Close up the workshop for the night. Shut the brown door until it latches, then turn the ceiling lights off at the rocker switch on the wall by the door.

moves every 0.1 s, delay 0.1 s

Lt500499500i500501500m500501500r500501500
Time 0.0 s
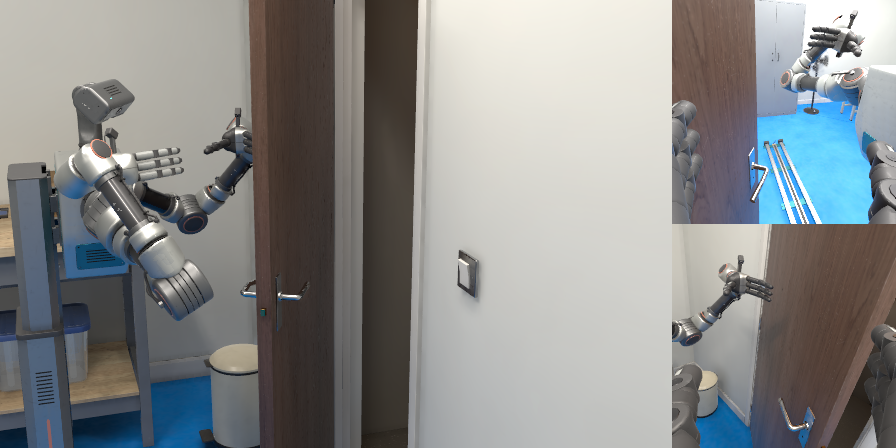C516 R394609765551507586584476452126t500425645i523574647m500574647r477574647e423660692 L428621879504507400400503497126t500576645i523426647m500426647r477426647e381687946

Rt500506500i500494500m500494500r500494500 L500503500501500499500t500494500i500506500m500506500r500506500
Rt500511500i500489500m500489500r500489500 L499507499504499498500t500488500i500512500m500512500r500512500
Rt500511500i500489500m500489500r500489500 L497512498507498497500t500488500i500512500m500512500r500512500
Rt500510499i500490499m500490499r500490499 L495518497511497495500t500490500i500511500m500511500r500511500
Rt500507499i500489499m500489499r500489499 L495523497514496494500t500493500i500511500m500511500r500511500
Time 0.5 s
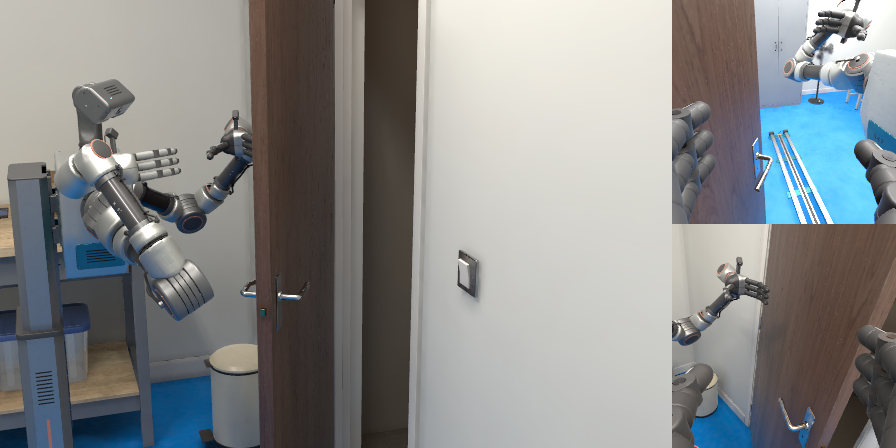C516 R394609765551507586584476452108t500436645i523561647m500561647r477561647e423660692 L427627878507517402400508494106t500563645i523439647m500439647r477439647e379687949

Rt500506500i500489500m500489500r500489500 L494526497515496493500t500494500i500511500m500511500r500511500
Rt500506500i500488500m500488500r500488500 L494527496515496493500t500494500i500511500m500511500r500511500
Rt500507500i500487500m500487500r500487500 L494527496516496493500t500493500i500511500m500511500r500511500
Rt500508500i500488500m500488500r500488500 L494527496516496493500t500492499i500511500m500511500r500511500
Rt500509500i500488500m500488500r500488500 L493526496516496493500t500492499i500511500m500511500r500511500
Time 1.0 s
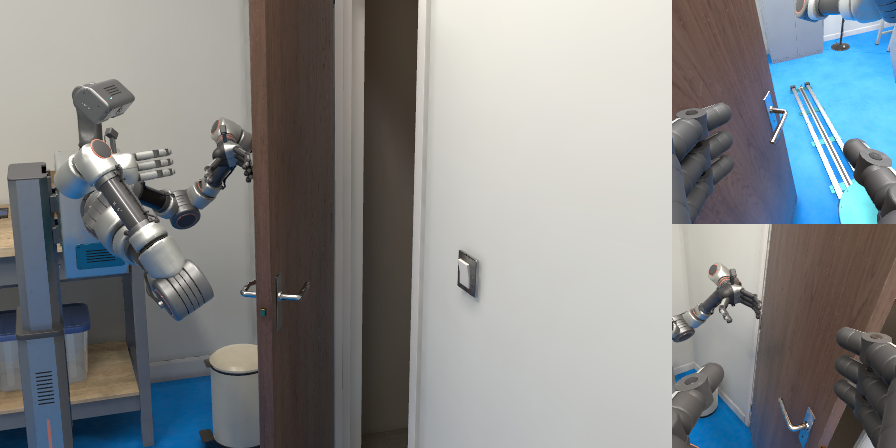C516 R394609765551507586584476452082t500445645i523544646m500544646r477544646e423660692 L424643876519543412403523491082t500555646i523455647m500455647r477455647e373685955

Rt500509499i500488500m500488500r500488500 L493527496516495493500t500491500i500512500m500512500r500512500
Rt500510499i500494500m500494500r500494500 L493527496515495493500t500490500i500511500m500511500r500511500
Rt500510500i500495500m500495500r500495500 L493527495515496493500t500490500i500505500m500505500r500505500
Rt500511500i500496500m500496500r500496500 L494527495516496493500t500490500i500504500m500504500r500504500
Rt500512500 L494527495516496493500t500490500
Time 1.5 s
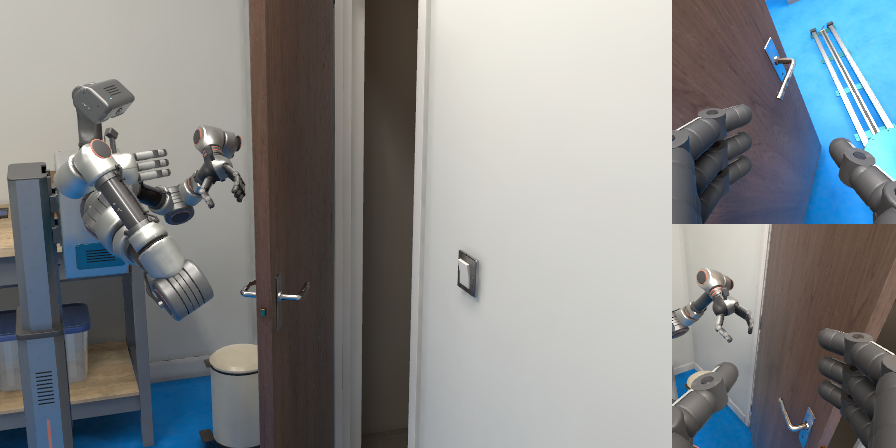C516 R394609765551507586584476452059t500457645i523533647m500533647r477533647e423660692 L420658874533563430408539492058t500543645i523467647m500467647r477467647e368683959

Rt500502500i500498500m500498500r500498500 L494527495516496493500t500499500
Rt500510499i500493499m500493499r500493499 L494527495516496493500t500493499i500505499m500505499r500505499
Rt500504500i500499500m500499500r500499500 L494528495515496493500t500497500i500501500m500501500r500501500
Rt500507499i500497499m500497499r500497499 L495528495515496493500t500495500
Rt500502500i500503500m500503500r500503500 L496528495516496494500t500496500i500501500m500501500r500501500
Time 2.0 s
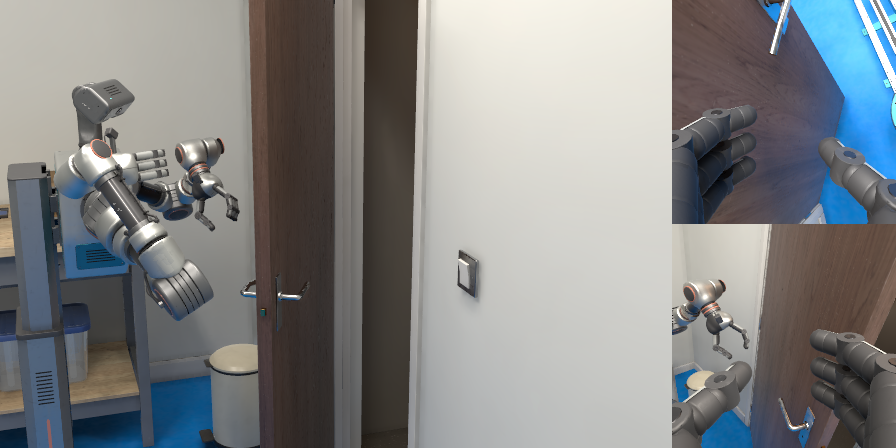C516 R394609765551507586584476452045t500466645i523529646m500529646r477529646e423660692 L418673871546574452414552498048t500536645i523470647m500470647r477470647e367681961

L497527495515496494500t500489498i500505499m500505499r500505499
L498526494514496494500t500498500i500499500m500499500r500499500
L498521495512497495500
L499513497508498496500
L500507499504499498500e505504493
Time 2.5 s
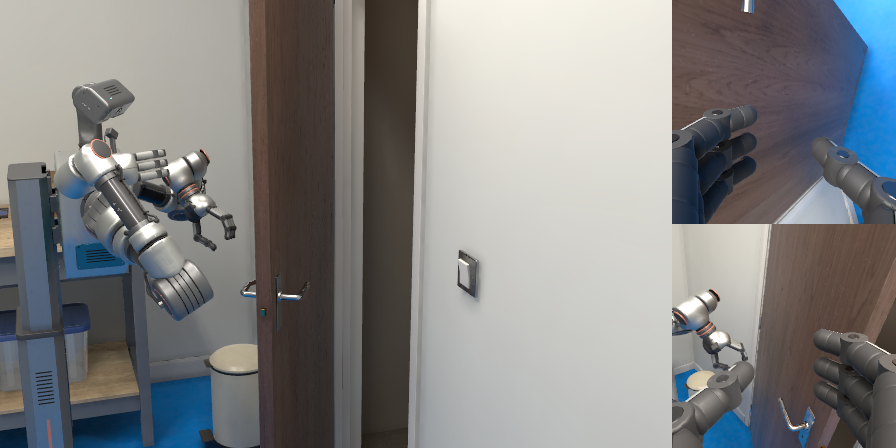C516 R394609765551507586584476452046t500467645i523531646m500531646r477531646e423660692 L417687869558578476421561507044t500532645i523470647m500470647r477470647e374681956

hold
hold
L500500500
hold
B500496500
B500485500
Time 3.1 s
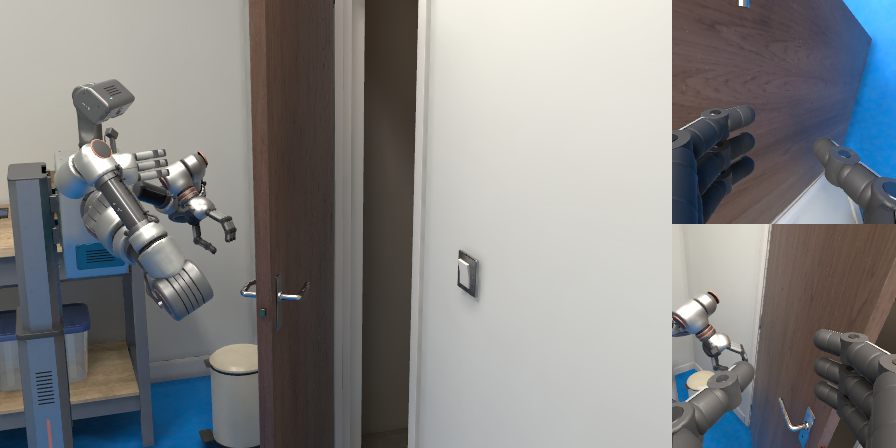C516 R394609765551507586584476452046t500467645i523531646m500531646r477531646e423660691 L417687869558578477421561507045t500532645i523469647m500469647r477469647e375682955

B500471501
B500457501
B500448500
B500443500
L500500499 B500442501
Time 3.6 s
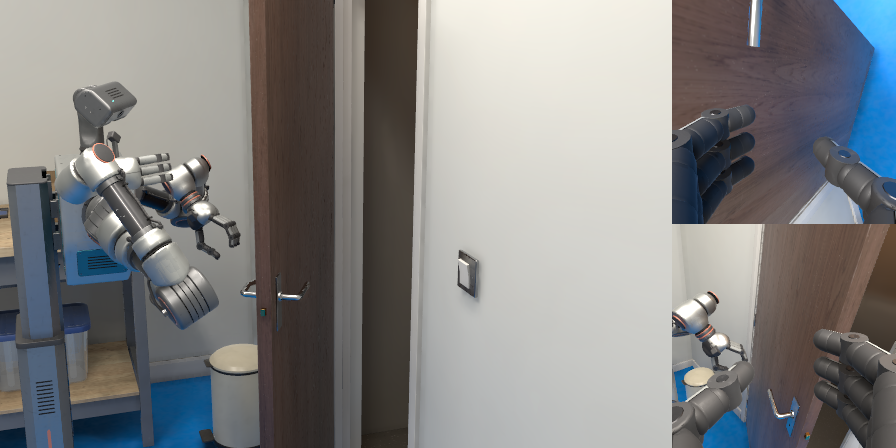C516 R400609748551507586584476452046t500467645i523531646m500531646r477531646e428660675 L422687853558578477421561507045t500532645i523469647m500469647r477469647e380682939

B500446501
B500453501
B500464501
B500477501
B500491500
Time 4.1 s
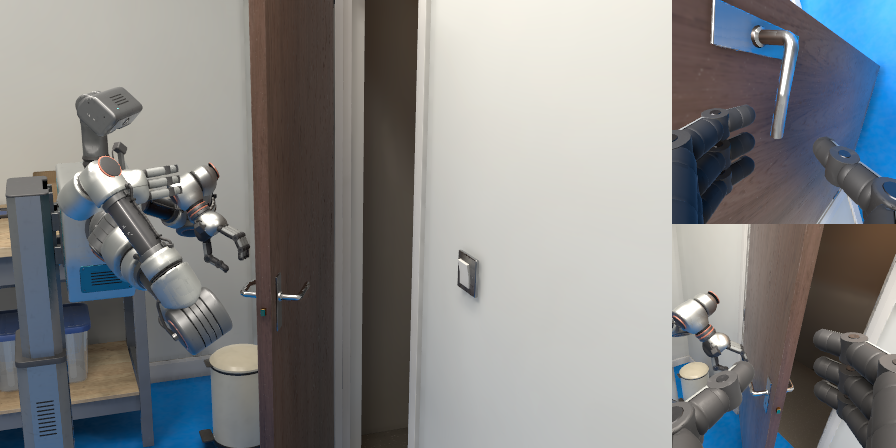C516 R410609720550507586585476452046t500467645i523531646m500531646r477531646e439660647 L432687824558578477421561507045t500532645i523469647m500469647r477469647e390682910

hold
hold
hold
hold
hold
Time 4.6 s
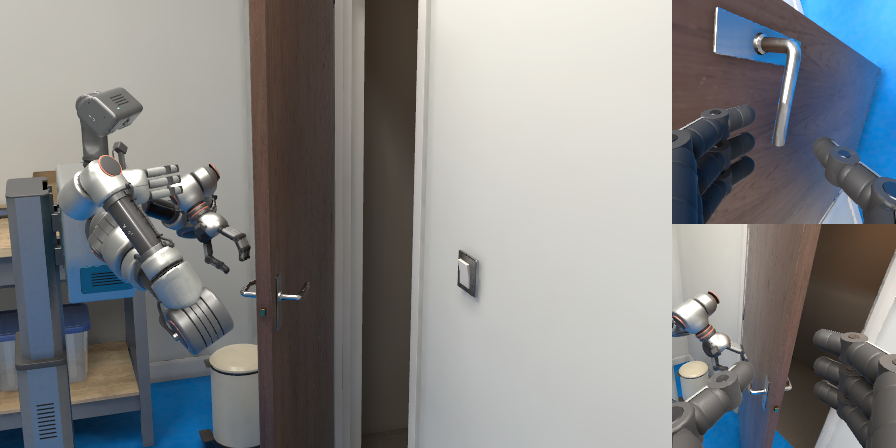C516 R410609721550507586585476453046t500467645i523531646m500531646r477531646e439660647 L432687825558578477421561507045t500532645i523469647m500469647r477469647e390682911

hold
hold
hold
hold
R504501499500501501500t500502500i500498500m500498500r500498500 L505506497
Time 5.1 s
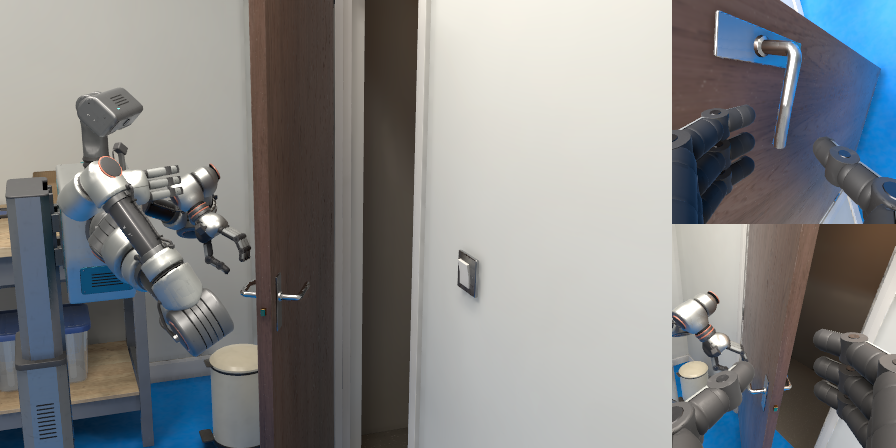C516 R410609720550507586585476453046t500467645i523531646m500531646r477531646e439660647 L432687825558578477421561507045t500532645i523469647m500469647r477469647e390682910

R509503499500502501500t500508500i500492500m500492500r500492500 L510514495
R514504499499503502500t500511500i500489500m500489500r500489500 L516523493
R518504500499504503500t500511500i500489500m500489500r500489500 L520529492t500497500i500503500m500503500r500503500
R523506499499504504500t500511500i500489500m500489500r500489500 L520529492t500491500i500509500m500509500r500509500
R528508498499506504500t500502500i500499500m500499500r500499500 L518526493t500488500i500512500m500512500r500512500
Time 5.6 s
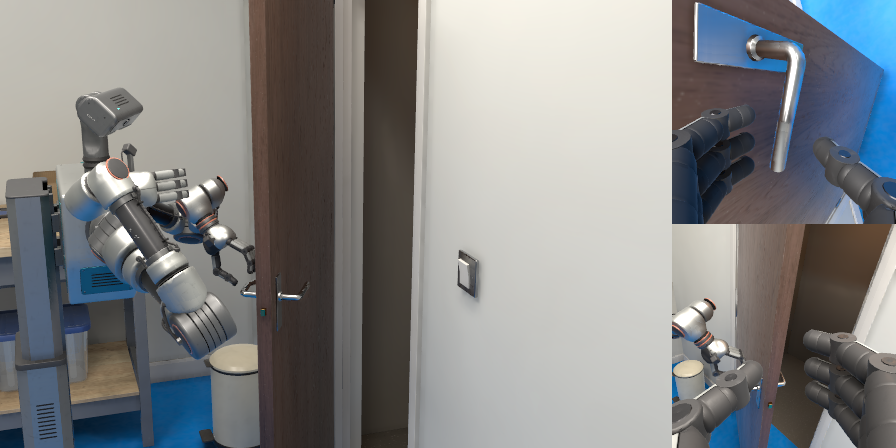C516 R417610720554510584583479449026t500477645i523521646m500521646r477521646e441664650 L440698821558578477421561507043t500531645i523470647m500470647r477470647e388688908

R531508498499507504500t500510497i500495499m500495499r500495499 L515522493t500488500i500512500m500512500r500512500
R531508499499507505500t500503500i500497500m500497500r500497500e497519505 L513520494t500496500i500501500m500501500r500501500
R531508499498507505500t500505499i500497500m500497500r500497500e491521500 L511519495t500492498i500504499m500504499r500504499
R531508498498507505500t500511496i500494498m500494498r500494498e486520497 L509519495t500498500i500503500m500503500r500503500
R532508498499507505500t500499501i500501501m500501501r500501501e484519497 L507518496t500495500i500505500m500505500r500505500
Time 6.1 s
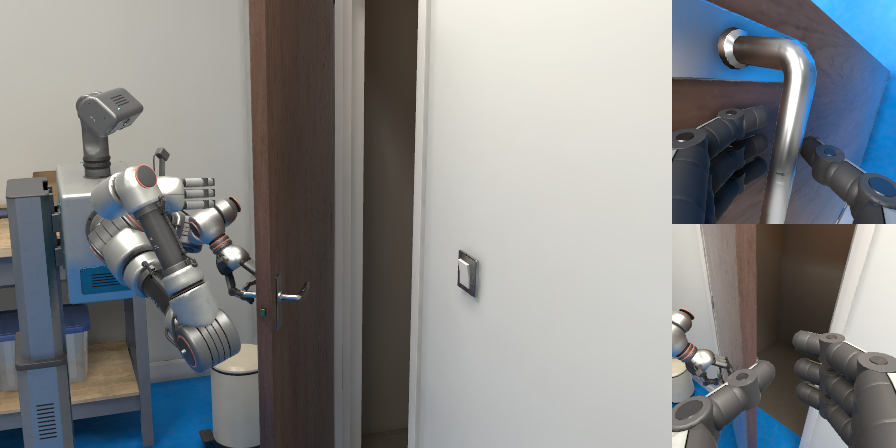C516 R434615719562517576578485440013t500484644i523515646m500515646r477515646e439675653 L448710818558578477421561507021t500519645i523481647m500481647r477481647e386693905

R532508498499507504500t500506498i500496499m500496499r500496499e483516496 L506518497i500504500m500504500r500504500
R532508499499508504500t500496502i500501501m500501501r500501501e482512493 L505516496t500491497i500504498m500504498r500504498
R532508499499508505500t500502500i500498500m500498500r500498500e487508494 L505513496498499500500t500483493i500509497m500509497r500508497
R533508498499507505500t500508497i500495499m500495499r500495499 L505509495495499501500t500481492i500510497m500509497r500509497
R533508499499507504500t500500501i500499500m500499500r500499500 L506508495493499502500t500488495i500506498m500506498r500506498
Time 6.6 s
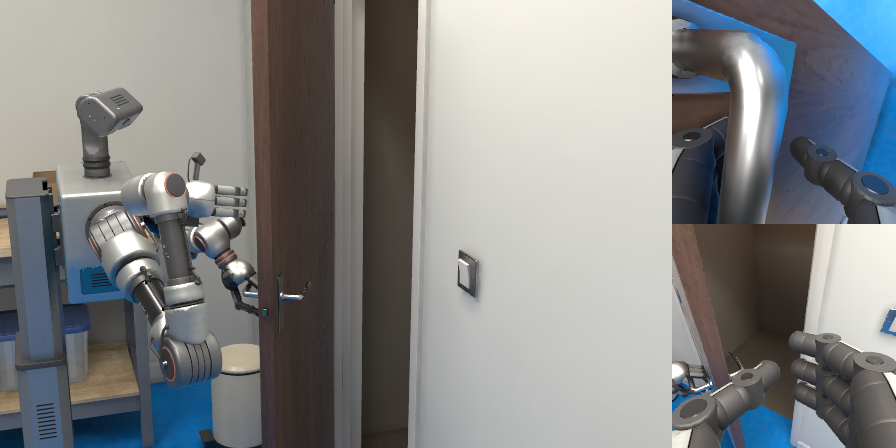C516 R450620718569525568572490431008t500487643i523513646m500513646r477513646e432680651 L450718816558578476421561506007t500511643i523487645m500487645r477487645e385696903

R533508500498507504500t500496502i500502501m500502501r500502501 L509508494492498501500t500510505i500495503m500495503r500495503
R533508500498507505500t500493503 L513509492491498501500t500512505i500493503m500493503r500492504e494512493
R533508499499507505500 L518510489489497502500m500493503r500492504
R534508498499508504500 L523511487487496502500i500496501m500493502r500493503
R534508499499508504500 L529512484484494501500r500493502
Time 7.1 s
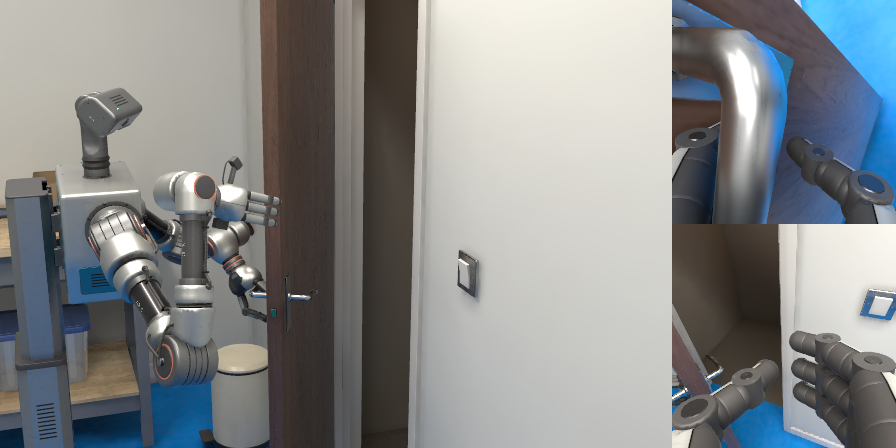C516 R470625718574534558563494422011t500485645i523514647m500514647r477514647e430680649 L457721811556575466419557492008t500514644i523488646m500488646r477488646e383702899

R533507499499507505500 L535512482483493500500i500497501m500494502
R534507499499507505500 L542512481484492500500i500496501m500494502r500493502
R535508499499507505500 L547512481484491500500m500494502
R535508498499507504500 L550510483486491499500e510513470
R534507498499507504500 L550509487489490498500
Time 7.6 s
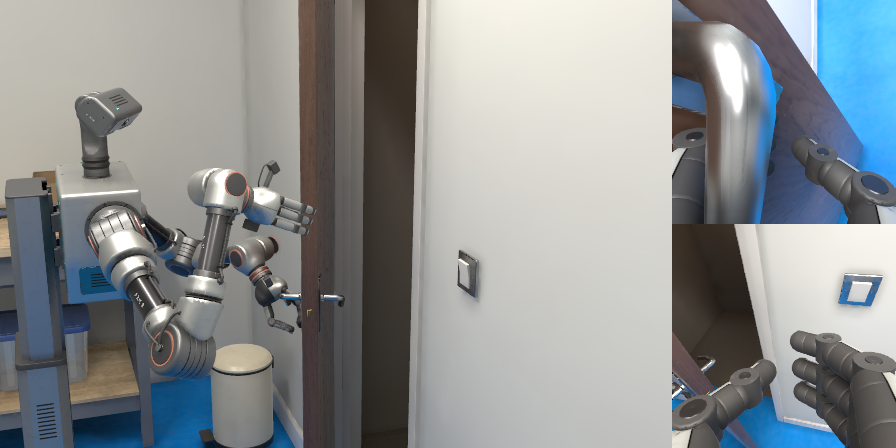C516 R486629718577542548554498416012t500485645i523514647m500514647r477514647e430674646 L476725803558567454419550469011t500515645i523486647m500486647r477486647e388706890

R533507498499507504500 L550508490491490497500
R534507499499507505500 L550507493494490497500
R535507499499507505500e507475496 L551506497496489497500m500496501
R535508498499507504500e510480501 L552506499498489497500
R535508498499507504500e515487506 L552506501499489497500r500496501
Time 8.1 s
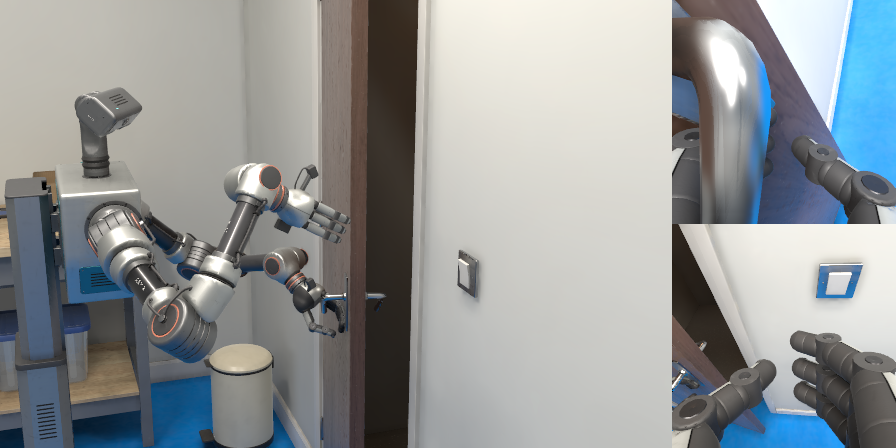C516 R506633718578551535541500409012t500485645i523514647m500514647r477514647e434660643 L506726801566561456426545450012t500515645i523486647m500485647r477485647e403703873

R535507499499507504500e522495514 L551506503499490497500
R535507500499506505500 L545506503499491497500m500497501
R535507499499506505500 L538506503500491497500
R534508499499507504500 L529506503500492497500i500499500m500497500
R534507499499507504500 L523506502500494497500m500498500
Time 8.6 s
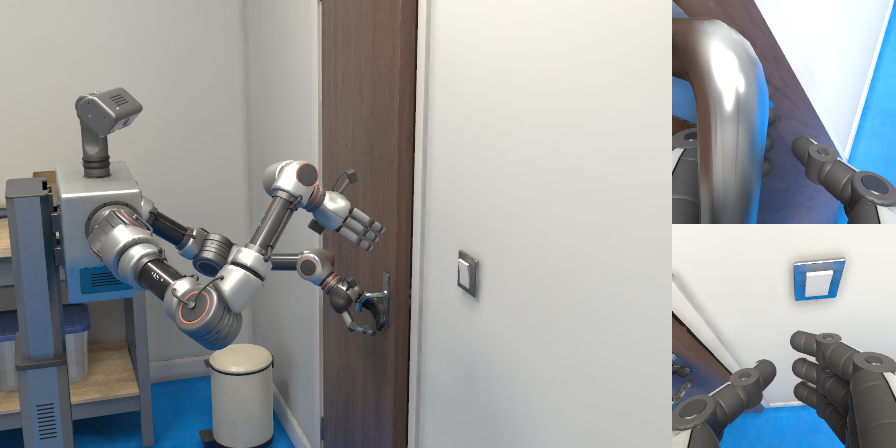C516 R523637718577558526531501405012t500485645i523514647m500514647r477514647e444659651 L529726805571560464433545441013t500515645i523485647m500485647r477485647e413695864

R533507499499507504500 L519506501500494498500r500497500
R532507500499507504500 L516506500500495498500
R529506500499506504500 L513506499501496497500i500499501
R523505500499504503500 L511506499501496498500r500497501
R516504499499503501500 L509505499500496498500
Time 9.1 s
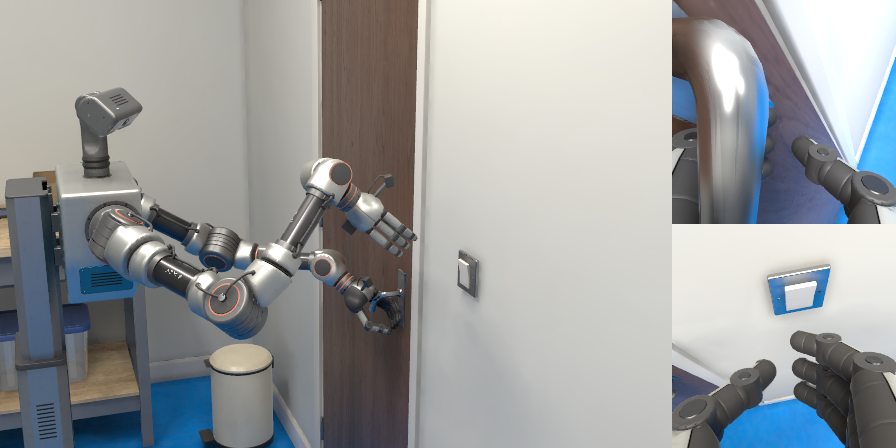C516 R541641718574566514519501402012t500485645i523514647m500514647r477514647e457658664 L538726808573560469436545438012t500515645i523486647m500486646r477486646e419689858

R511503498499502501500 L508505498500496498500
R507503498 L507506498r500496502
R505503500500501500500 Lm500496502r500495502
L506506498m500495502
Lm500494502r500493502
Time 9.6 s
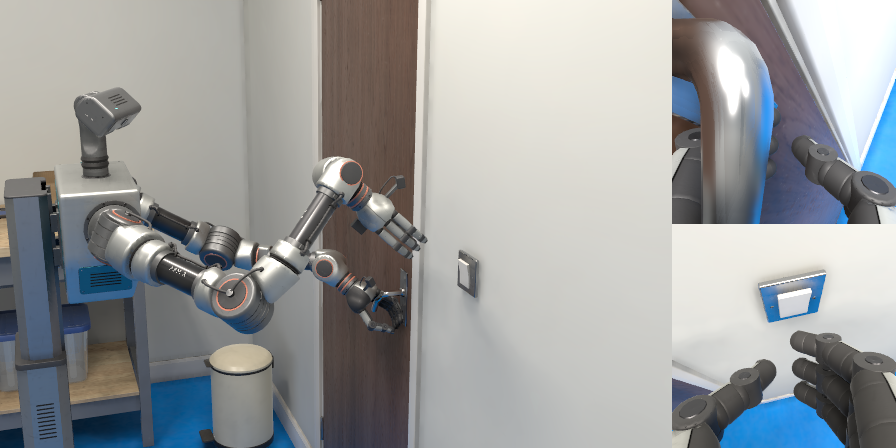C516 R544641718574567512516500401012t500485645i523514647m500514647r477514647e458658666 L539726808575559470438546436009t500515645i523488646m500488646r477488646e419688857

Li500495501r500493503
Lm500493502r500492503
R504503499 Li500494501
R506504498 Lm500492502r500492502
R507505498 Li500493501
Lr500491502
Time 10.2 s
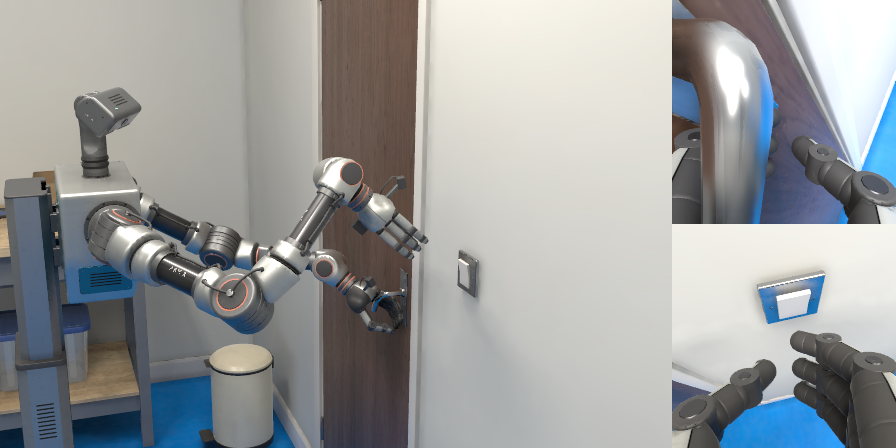C516 R545642717574567512516500401012t500485645i523514647m500514647r477514647e458658666 L539726808575559470438546436010t500515645i523488646m500488646r477488647e419688857

Li500492502m500491503
hold
Li500492502m500491503r500491502
L506506499501499500500i500492502r500491502
L505505501504499500500i500491502m500491502r500490502e501500495
L503503504508499501500
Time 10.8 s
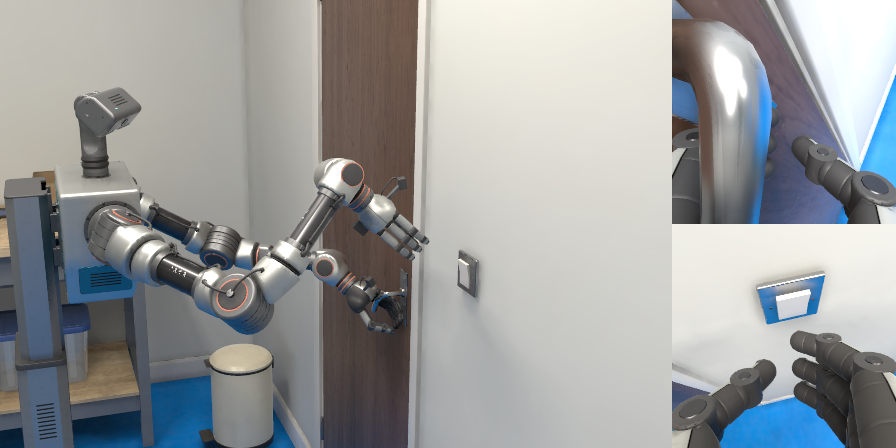C516 R545642717574567512516500401012t500485645i523514647m500514647r477514647e458658666 L539726808574560471437547438011t500515645i523487646m500487647r477487646e419689857

L501500508512498503500m500491502
L499497512515498504500i500492502r500490503
L499494513517498505500m500491502
L499493512517497504500e511478502
L499492511516497503500r500490502e511476503
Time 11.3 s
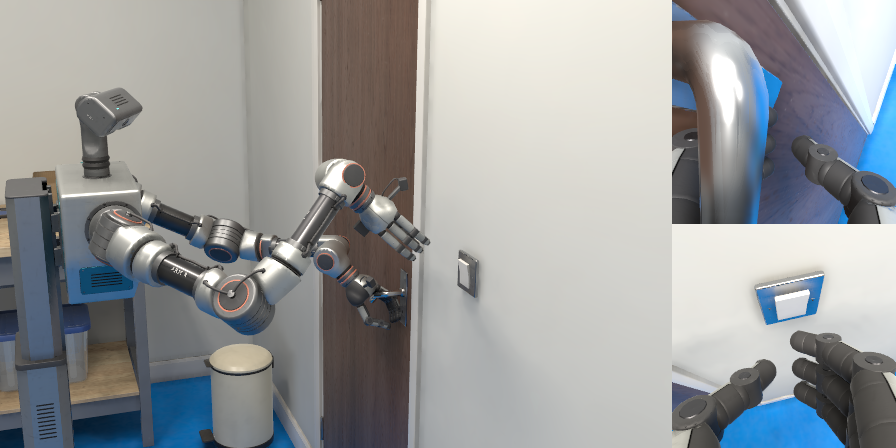C516 R545642717574567512516500401012t500485645i523514647m500514647r477514647e458658666 L537723814568572487433555451012t500515645i523486647m500486647r477486647e423681859

L500493510514498503500i500493502e510476501
L500493508511498502500e509480499
L501494507509498501500e508484497
L502495505508498501500r500491502e505486496
L502495505507499501500m500493501e505488496
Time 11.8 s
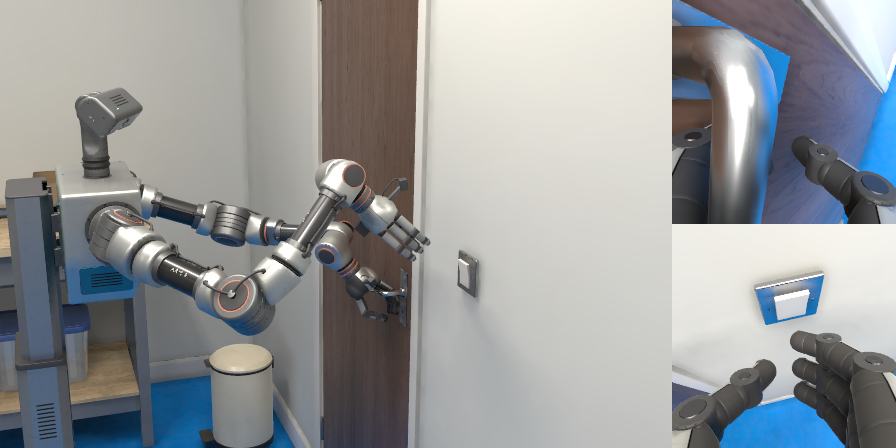C516 R545643717574567512516500401012t500485645i523514647m500514647r477514647e458658666 L535721817563577501429559460012t500515645i523485647m500485647r477486647e426673860

L502495505506499500500e505488498
L502496504506499500500r500492501
L501495503505499500500i500494501
L498495502503499500500
L496495500502500499500i500495501
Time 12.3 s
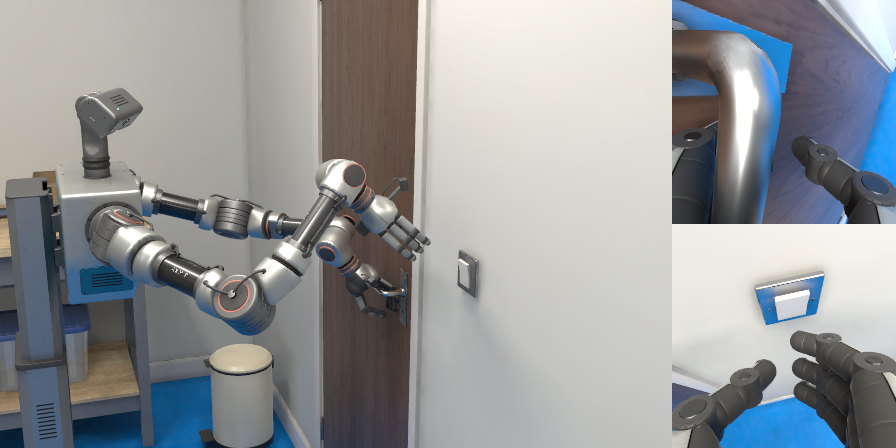C516 R545643717574567512516500401012t500485645i523514647m500514647r477514647e458658666 L534718819561579508427560466013t500515645i523484647m500484647r477484647e428667859

L493496499501501499500i500497501m500496501r500495501
L491498498i500501500m500499500r500497501
L491500498500501499500i500505499m500501500r500501500
Lm500503500r500504500
Lm500505499r500506499
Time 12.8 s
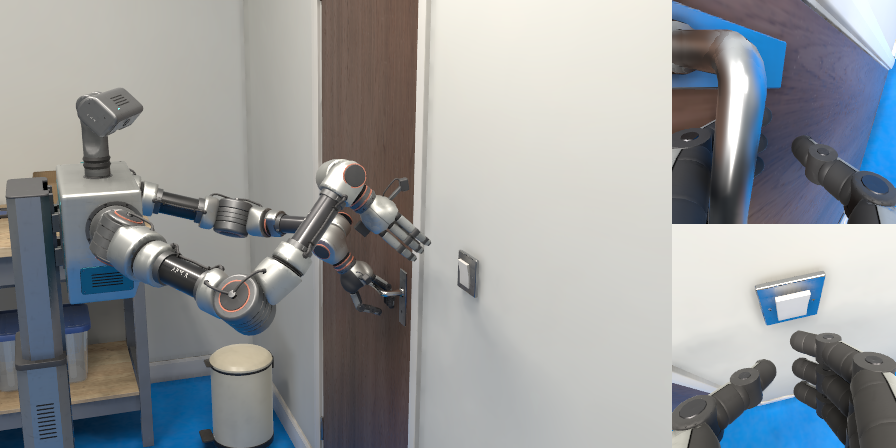C516 R546643717573567512516500401012t500485645i523514647m500514647r477514647e458658666 L531717819561579508427560468018t500515645i523483647m500479648r477478648e427668862

L498502498i500503499m500506499r500507499
Lm500506499r500508499
R501501500 L497500498t500506500i500496499m500500499r500502499
R504507499 L496495499500498498500t500511500i500488499m500493499r500495499
R509514499 L495489499500497498500t500516500i500484500m500485499r500489499
